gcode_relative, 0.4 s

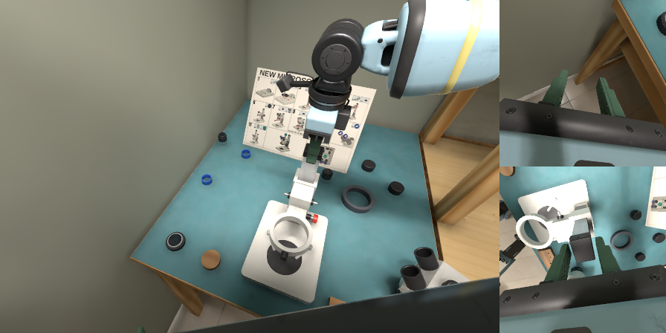R 478 -203 304, 1 -3 -100, 87 -50 2, 40. L 239 244 8, 66 22 -71, 39 -92 8, 46. Base. Head -8 47. Camera 135 -12 647, 68 -10 -73, -15 -99 0

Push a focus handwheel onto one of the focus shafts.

T1 G91 G1 X-8.5 Y-28.1 Z24.0 A-1.4 B-1.4 C-6.2 S39.6
